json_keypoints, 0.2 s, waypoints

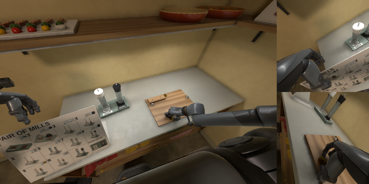R 388 -366 11, 1 -1 -100, 76 66 0, 14, tips 17 25 107, 26 66 109, 6 44 68, -13 40 60. L 433 356 337, -34 -9 -94, -90 -26 35, 59, tips 17 -9 124, 27 -85 125, 6 -85 125, -16 -85 121. Base. Head -16 47. Camera 126 -22 683, 66 -19 -73, -28 -96 0
{"right": {"points": [387.0, -364.9, 130.7, 375.8, -377.2, 10.7, 401.1, -355.2, 10.8], "thumb": [17.0, 25.0, 107.2], "index": [25.7, 66.0, 108.5], "middle": [5.6, 44.1, 68.3], "ring": [-13.3, 40.4, 60.1]}, "left": {"points": [473.5, 366.2, 449.3, 397.3, 345.6, 350.6, 468.9, 366.2, 323.0], "thumb": [16.6, -8.8, 123.9], "index": [27.0, -84.5, 124.8], "middle": [5.6, -84.9, 124.7], "ring": [-16.0, -85.0, 120.7]}, "base": [0.0, 0.0, 0.000], "head": [-0.280, 0.820]}

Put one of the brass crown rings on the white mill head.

{"right": {"points": [387.1, -365.0, 129.6, 377.1, -376.3, 9.6, 399.9, -356.5, 9.6], "thumb": [17.4, 26.4, 106.4], "index": [25.7, 61.9, 107.4], "middle": [5.6, 44.1, 66.3], "ring": [-13.2, 41.3, 59.0]}, "left": {"points": [473.9, 366.2, 449.2, 397.5, 345.5, 350.6, 469.4, 366.3, 322.8], "thumb": [16.7, -8.5, 123.8], "index": [27.1, -84.7, 124.8], "middle": [5.6, -85.1, 124.7], "ring": [-16.1, -85.2, 120.7]}, "base": [0.1, 0.0, 0.000]}
